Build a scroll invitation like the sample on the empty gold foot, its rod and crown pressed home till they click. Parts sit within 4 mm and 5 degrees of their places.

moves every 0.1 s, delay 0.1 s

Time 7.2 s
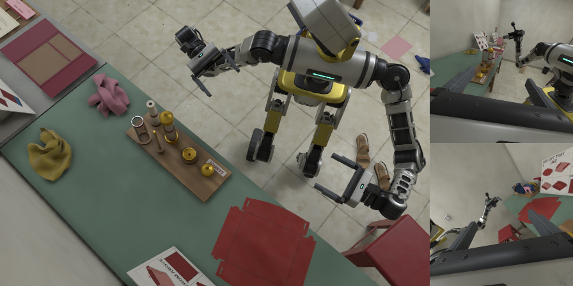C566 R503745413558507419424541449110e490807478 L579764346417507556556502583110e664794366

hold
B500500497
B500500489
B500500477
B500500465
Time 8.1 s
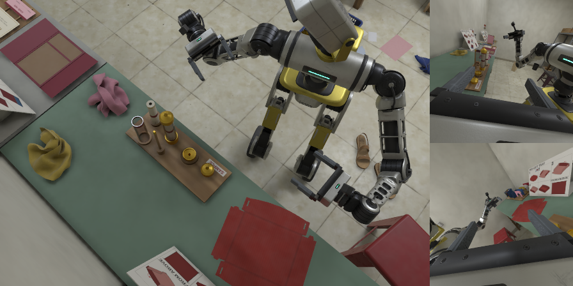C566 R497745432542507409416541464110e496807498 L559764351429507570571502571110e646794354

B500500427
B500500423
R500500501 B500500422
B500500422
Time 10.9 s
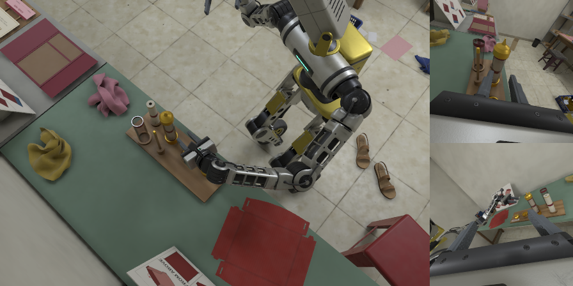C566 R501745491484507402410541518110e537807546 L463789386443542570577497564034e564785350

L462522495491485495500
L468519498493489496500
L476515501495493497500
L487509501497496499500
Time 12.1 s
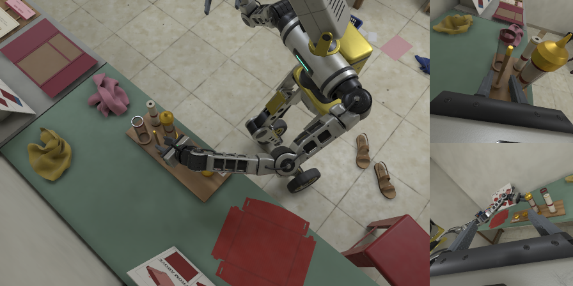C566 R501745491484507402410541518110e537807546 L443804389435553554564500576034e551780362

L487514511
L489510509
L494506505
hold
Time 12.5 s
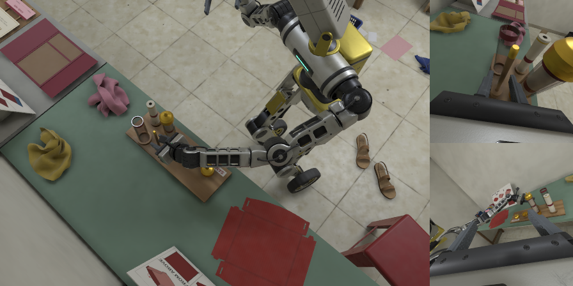C566 R501745491484507402410541518110e537807546 L439807392435553554564500577034e547779369

hold
hold
L500500500500500500466
hold
hold
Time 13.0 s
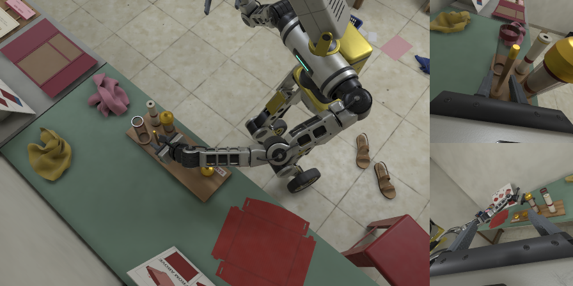C566 R501745491484507402410541518110e537807546 L439807392435553554564501577013e547779369

hold
hold
hold
L500491500
L500481500
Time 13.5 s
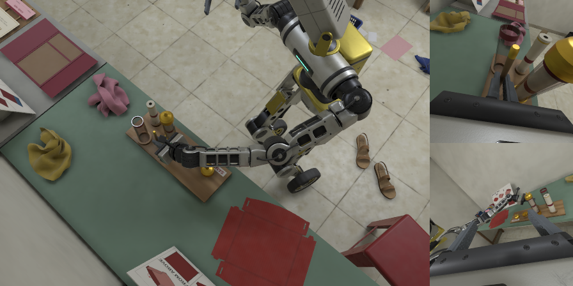C566 R501745491484507402410541518110e537808546 L439805392435553554564500577008e547778369

L500473500
L500469500
L501470500500499500500
L504474499500498500500
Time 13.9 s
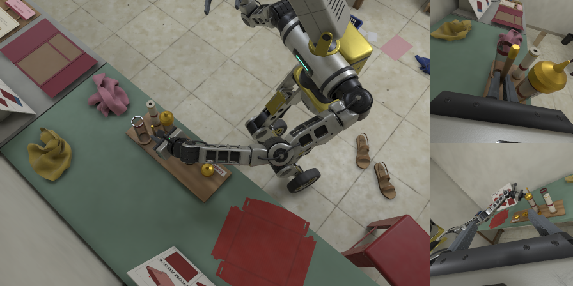C566 R501745491484507402410541518110e537807546 L439794392435553554564500577008e547774366

L513485495500495500500
L524496493501491500500
L533503491501487500500e536524465
L539503492500485500500e538521467
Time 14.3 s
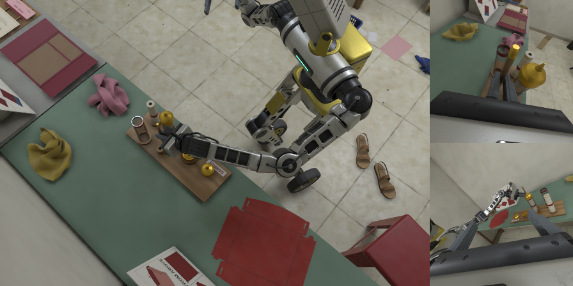C566 R501745491484507402410541518110e537807546 L449790389428553545553500585008e557779354

L540502494500485500500
L539501494501486500500
L531504495501489500500
L520509496500492500500
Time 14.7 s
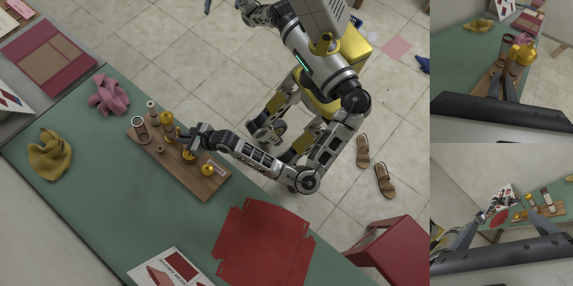C566 R501745491484507402410541518110e537808546 L466792386420552528533500594008e572785343

L510513498500496499500
L503514500
L500511500
hold
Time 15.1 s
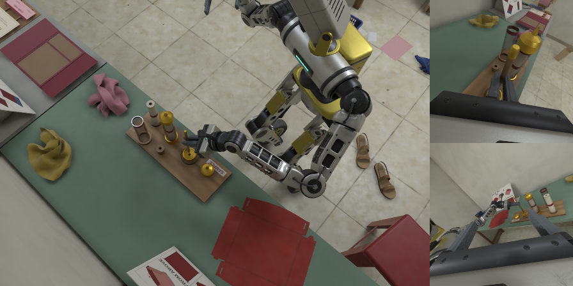C566 R501745491484507402410541518110e537808546 L467797386419553526531500595008e575788343

hold
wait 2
L500501500
L500502500
L500504500
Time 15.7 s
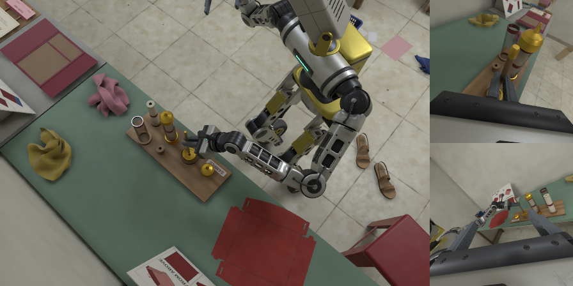C566 R501745491484507402410541518110e537808546 L467797386419553526531500595008e575788343

L500505500
L500506500
L500506500
L500505500
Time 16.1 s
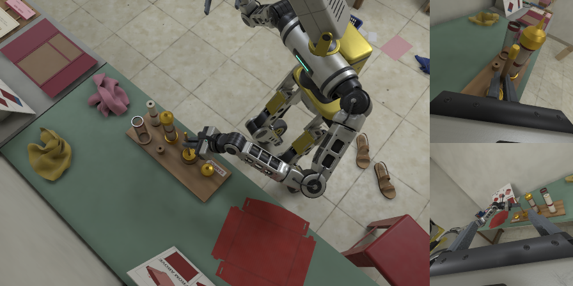C566 R501745491484507402410541518110e537808546 L467800386420553526531500595008e575789344

L500505500
L500506500
L500506500
L500506500
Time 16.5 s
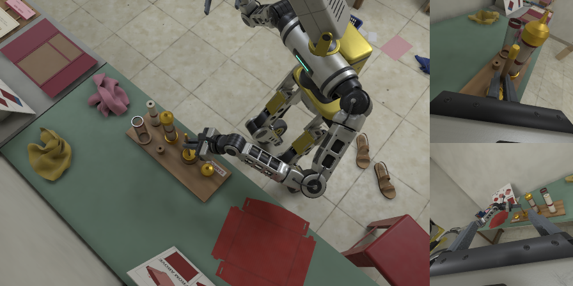C566 R501745491484507402410541518110e537808546 L467802386420553526531500595008e576790344

L500505500
L500505499
L500506499
L500506500
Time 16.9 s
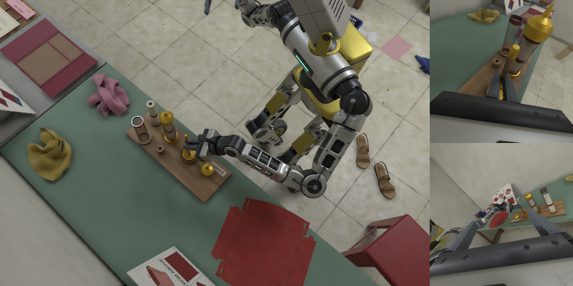C566 R501745491484507402410541518110e537808546 L467805386420553526531500595008e576791344

L500506500
L500506500
L501507500
L500509500
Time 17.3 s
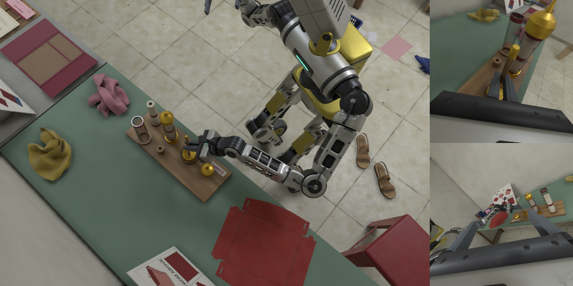C566 R501745491484507402410540518110e537808546 L467806386419552526531500595008e577792344

L500512500
L500514500
L500516500
L499501500500500499500
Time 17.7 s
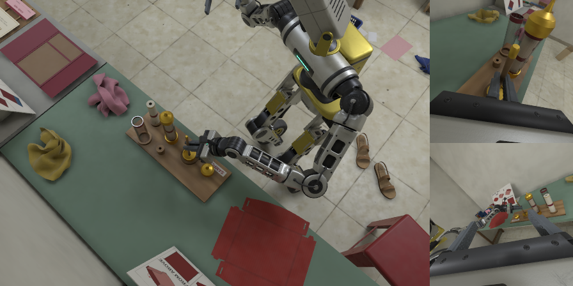C566 R501745491484507402410540518110e537808546 L467806386418551527531501595009e577793344

hold
hold
hold
hold
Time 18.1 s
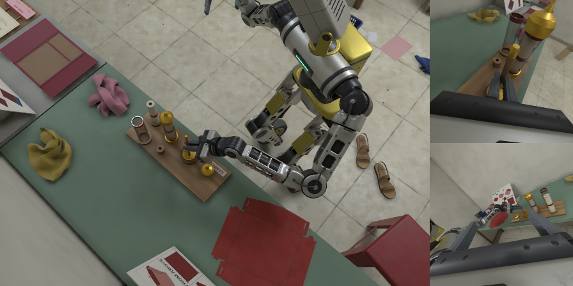C566 R501745491484507402410541518110e537808546 L467806386419552527531500595008e577793344

hold
L500501500500499499526
hold
hold
hold
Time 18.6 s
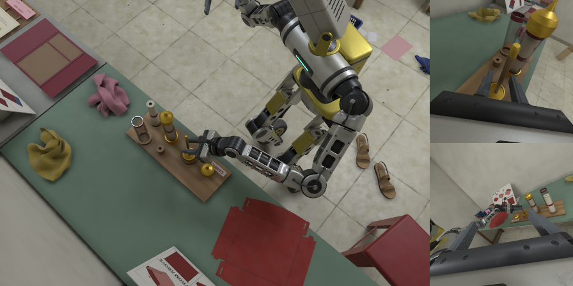C566 R501745491484507402410541518110e537808546 L467806386419553526530500595034e577793345

hold
L500500500
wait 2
R493506493502500501460 L509498497
R484513485504501502460 L520497493
R476519477507502502464 L530500488
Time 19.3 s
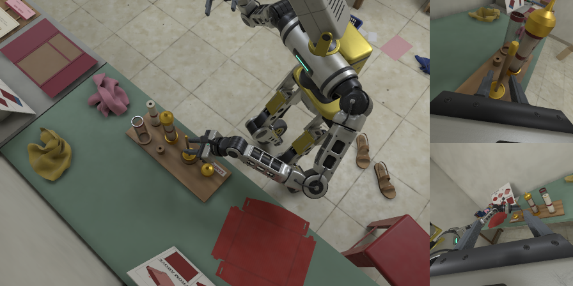C566 R498747488483510402410539519070e537807546 L471805385419553526530500595034e581793343

R470523472509502503500 L536504486
R466526468510502504500 L538504483
R465527467510503504500 L537502480
R464527468510503504500 L534500478
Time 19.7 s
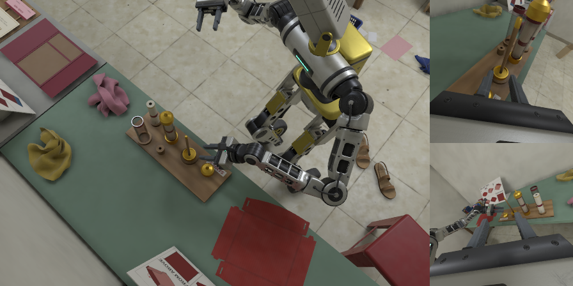C566 R482759473479524405409530527056e533804548 L489807376419553526530500595034e597791336

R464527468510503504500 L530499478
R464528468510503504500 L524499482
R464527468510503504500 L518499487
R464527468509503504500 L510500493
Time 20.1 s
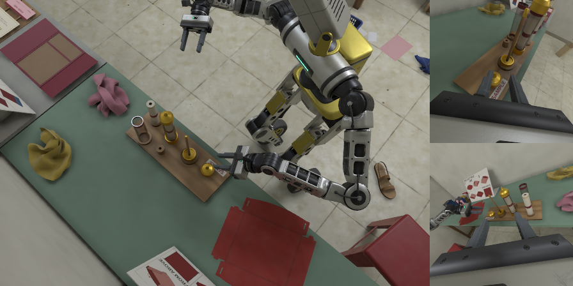C566 R469770461475535410408522533056e523795550 L498806369419553526530500595034e611786332

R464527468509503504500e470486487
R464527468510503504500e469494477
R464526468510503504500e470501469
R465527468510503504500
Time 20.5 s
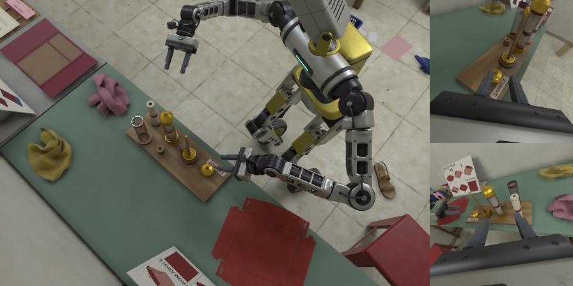C566 R453782447470546416409511539056e510792541 L499806369419553526530500595034e612785331

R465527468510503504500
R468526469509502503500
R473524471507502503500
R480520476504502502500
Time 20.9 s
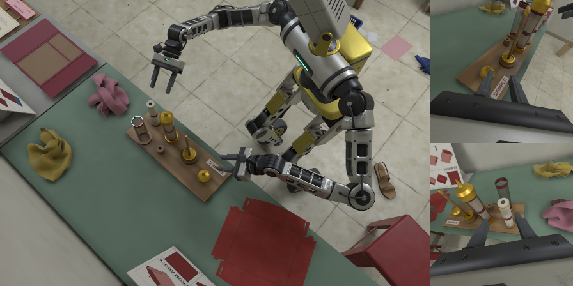C566 R440793433466555424409501542056e501794525 L499806369419553526530500595034e611785331

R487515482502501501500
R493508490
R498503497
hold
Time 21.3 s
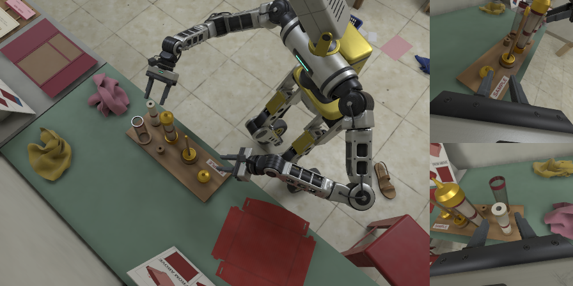C566 R436797428465556425410500543056e499795520 L499806369419553526530500595034e611785331

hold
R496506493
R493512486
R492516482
